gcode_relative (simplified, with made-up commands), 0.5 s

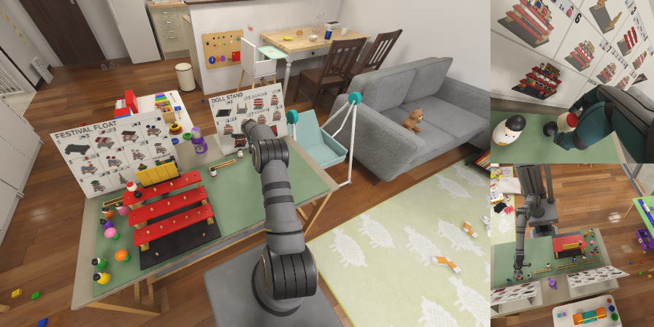R 655 -213 68, 0 0 -100, 78 -62 0, 24, tips 12 14 105, 13 65 106, 5 36 62. Base. Camera 12 125 728, 60 -28 -74, -42 -91 0

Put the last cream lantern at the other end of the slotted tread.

G91 G1 X0.0 Y0.0 Z0.0 A0.0 B0.0 C0.0 S12.9
M100 (thumb) 0.0 8.3 0.0
M100 (index) 0.3 -9.6 0.0
